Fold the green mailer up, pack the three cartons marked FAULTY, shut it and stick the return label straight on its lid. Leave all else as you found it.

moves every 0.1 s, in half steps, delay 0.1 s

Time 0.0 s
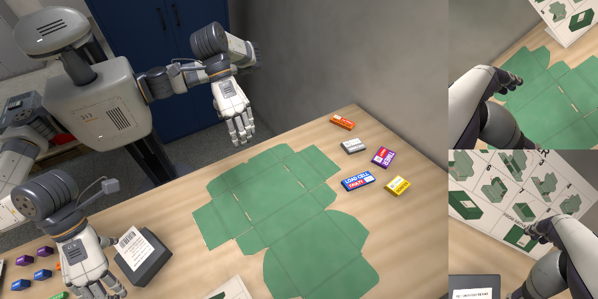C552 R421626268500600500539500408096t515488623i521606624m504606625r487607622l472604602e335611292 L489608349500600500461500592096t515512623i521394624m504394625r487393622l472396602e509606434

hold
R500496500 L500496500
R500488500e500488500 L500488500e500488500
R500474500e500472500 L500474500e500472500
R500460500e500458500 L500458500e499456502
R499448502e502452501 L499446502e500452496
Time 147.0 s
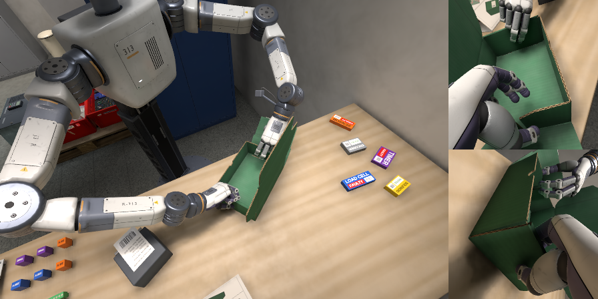C552 R485670320552584487553481583003t511540622i522556624m502558623r490544557l478541552e384589288 L516661372474596504535505594058t516486624i524414626m504412625r491465572l480465566e528590465

Rt510536479 L526436531485500486500r500497497
R508542498 L549438559477500489500i500499500r500498497l500499498
R508538498 L566438581471500490500m501501500l500499498
R509530496 L570440590470500492500r500499499l500499499
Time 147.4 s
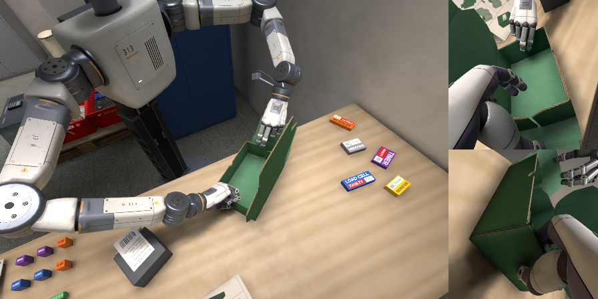C552 R485670320552584487552480583003t510540622i517557624m501558624r490544557l478542551e384589288 L520648379484598493535513593078t515499624i524407626m506406625r490461567l479462561e528582477

R509520496 L571452593469500493500
R509510496 L568474593469498498500l500499499
L563516595467496504500
R508510498 L557554592463494511500
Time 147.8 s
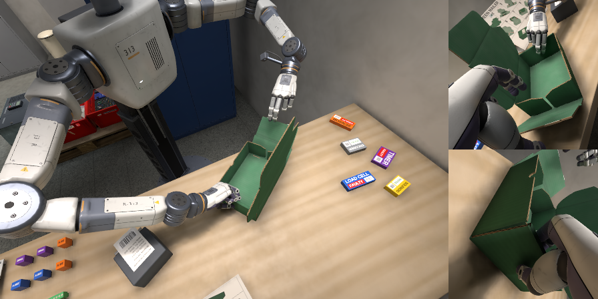C552 R485670320551585487552481583003t510540621i517557624m501558624r490543557l478542551e385588288 L533639397488595472536531588078t515499624i524406626m506407625r490460566l479461560e521583501

L545580582461492514500
R501510498 L532592560456488516500
L510600527453484517500
L492598493454486515500
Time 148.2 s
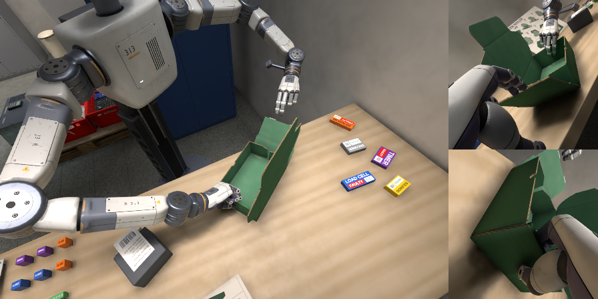C552 R486670320551585487552481583003t510540621i517557624m501558624r490543557l478542551e385587288 L540653410482583447526556578078t515499624i524406626m506407625r490460566l479461559e513593511

L478568459471502511500
L471526434486520504500
L470478422497528501500
L467456425500530500500
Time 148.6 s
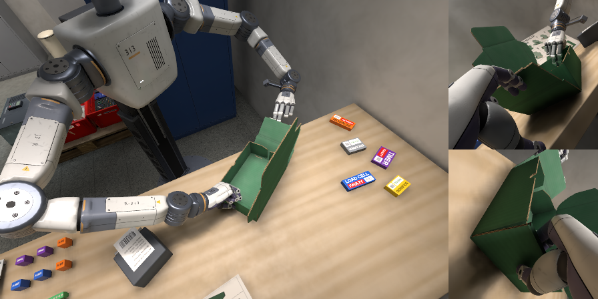C552 R486670320551585487552481583003t510540621i517557624m501558624r490543557l478542551e385587288 L536663402475571434525571566078t515499624i524406626m506407625r490460566l479461559e512607505

L466450424500526500500e531486447
Ri503480491r500500499 L464460423503524499500
L465472429505516499500
L467484439508512495500
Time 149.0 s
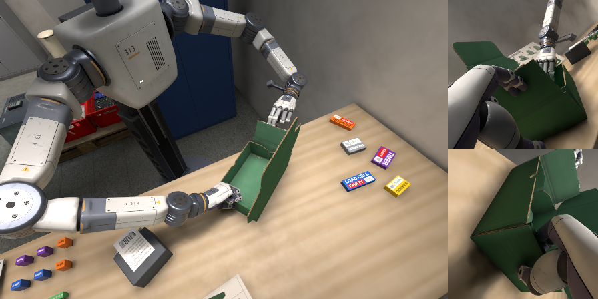C552 R486670320551585487552481583003t510540621i518557624m501558624r490543557l478542551e385587288 L529654388464571439536570561078t515499624i524407626m506407625r490460566l479461559e518606494

L468490444511506493500
L468496444516504489500
L468506444522500487500i500500499
L469518449523500485500i500499499
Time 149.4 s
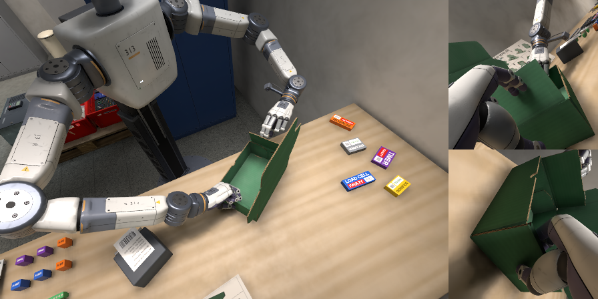C552 R486670320551585487552481583003t510540622i519557624m501558624r490544557l478542551e385587288 L522653377466578447542563565077t515499624i524408626m506407625r490460566l479461559e521604487

L474534454525500485500
L479542465525500485500
L486542476522500487500i500498500m500499501
L494530487513500489500
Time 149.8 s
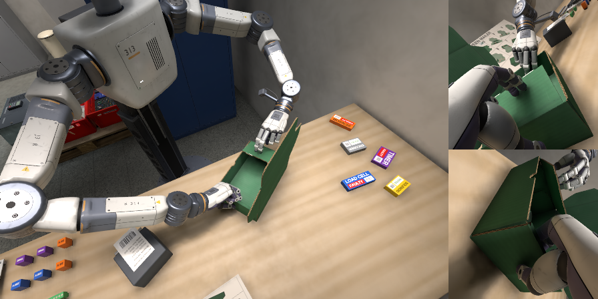C552 R486670320551585487552481583003t510540621i519557624m501558624r490544557l478542551e385588288 L518659370474588460547547574077t515499624i524407625m506408625r490460566l479461559e524600479

L500518493i500500501
hold
L501504498i500501500
hold
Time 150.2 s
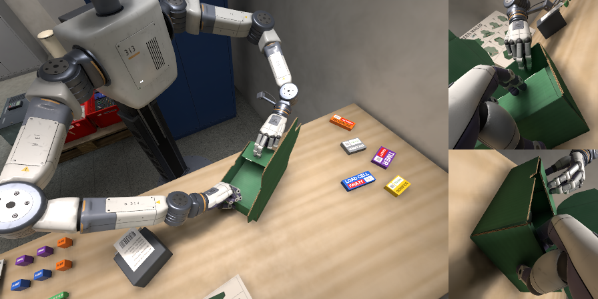C552 R486670320551585487552481583003t510540621i519557624m501558624r490544557l478542551e385588288 L517662369477590464549543576078t515499624i524406626m507406625r490460566l479461559e525599476

Lt500498500
Rt510532483i501482492m504483491 L502502497499498497500t500487500i500511500m500512500
Rt510530485i501484493m504485492 L504500493497496494500i500513500
Rt509528486i500485493 L506500490494496490500t500488500i500512500m500512500
Rt509527487m505486493 L506500490494496487500t500489500i500512500m500512500
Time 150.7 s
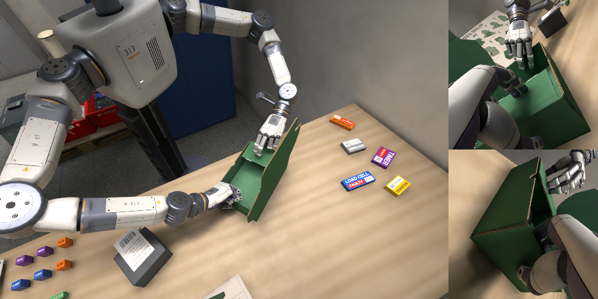C552 R486670320551585487552481583003t510540622i523557625m500558624r490544556l478542551e385588288 L517662369479590463549543576061t515490624i524415625m507413626r490460566l479461559e525599476

Rt509525488m503487493 L506500490494496487500t500490500i500512500m500512500
L506500490494496487500t500495500i500508500
Rt508524489m501487494 L505504491494494483500i499500499m500500499r500500499
R497510501502500501500 L500512496495490474500t499496499m500496499r500499498l500500498
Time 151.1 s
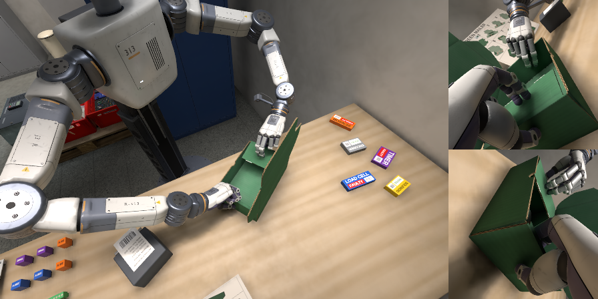C552 R486670320551585487553481583003t511540622i524557624m504559624r490543556l478542551e385588288 L518661367488590458551542575041t516482625i524426626m507426626r490460566l479461559e525598478

Rt508523489m501488494 L498518499496488467500t499491499i499503500m500502499
L495520501497488466500i500506500r500499498
L495518501496490467500t500494499
Rt509523490 L495516501495492469500r500500498
